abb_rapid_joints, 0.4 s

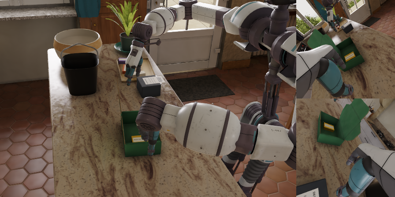R joints 74 77 -72 117 84 -53 -10, 572 -341 133, 2 -9 -100, 68 73 -5, 54, tips 21 7 153, 21 109 155, 9 54 93. L joints 87 52 -79 89 116 -74 -63, 667 228 174, 0 1 -100, 8 100 1, 38, tips 21 -18 153, 22 -98 155, 9 -55 93. Torso joints 568. Base. Camera 947 1042 938, -27 -79 -55, -95 30 3
T_ROB_R: MoveAbsJ [73.6,77.0,-72.4,116.6,84.4,-53.1,-10.1], vmax, fine, tool0;
T_ROB_R: g_MoveTo 54.1;
T_ROB_R: Set_thumb [21.4,7.1,153.5];
T_ROB_R: Set_index [21.3,108.9,154.9];
T_ROB_R: Set_middle [8.6,54.3,92.8];
T_ROB_L: MoveAbsJ [86.9,52.5,-79.3,89.0,116.0,-74.3,-62.8], vmax, fine, tool0;
T_ROB_L: g_MoveTo 37.9;
T_ROB_L: Set_thumb [21.2,-18.1,153.4];
T_ROB_L: Set_index [21.8,-98.3,154.9];
T_ROB_L: Set_middle [8.6,-54.6,92.9];
Set_torso [567.9];
Set_base [0.0,0.0,0.0];

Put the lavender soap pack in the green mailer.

T_ROB_R: MoveAbsJ [70.4,86.2,-71.2,115.6,81.1,-49.0,-1.2], vmax, fine, tool0;
T_ROB_R: g_MoveTo 54.4;
T_ROB_R: Set_thumb [21.5,7.4,153.4];
T_ROB_R: Set_index [21.3,108.5,154.9];
T_ROB_R: Set_middle [8.6,54.1,92.1];
T_ROB_L: MoveAbsJ [86.9,52.5,-79.3,89.0,116.0,-74.4,-62.8], vmax, fine, tool0;
T_ROB_L: g_MoveTo 37.8;
T_ROB_L: Set_thumb [21.3,-17.8,153.4];
T_ROB_L: Set_index [21.8,-98.1,154.9];
T_ROB_L: Set_middle [7.9,-54.5,93.1];
Set_base [-0.1,-0.1,0.0];
